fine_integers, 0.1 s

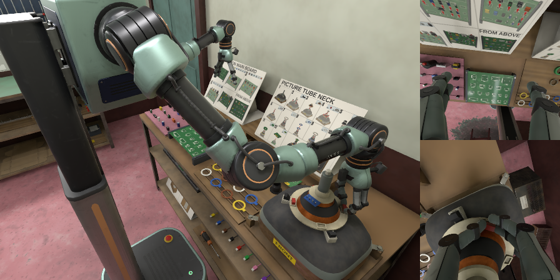R 486 -542 194, -1 -9 -100, -42 -91 9, 8, tips 0 -15 146, 12 5 145, -12 15 146. L 657 237 323, 0 0 -100, 0 -100 0, 126, tips 0 75 145, 12 -74 147, -12 -74 147. Base. Camera -96 -715 760, 46 69 -56, 81 -58 -4
48595,-54215,19360,29779,-6488,213,768,0,-1487,14585,1152,529,14504,-1151,1454,14632,65703,23699,32342,-31395,0,39,12610,0,7514,14544,1151,-7408,14653,-1151,-7408,14653,0,0,0

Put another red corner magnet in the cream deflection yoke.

48554,-54247,19362,29777,-6487,216,458,0,-1387,14485,1152,429,14504,-1151,1354,14532,65629,23675,32372,-31396,1,30,12610,0,7516,14543,1151,-7410,14652,-1152,-7410,14652,-8,1,-4
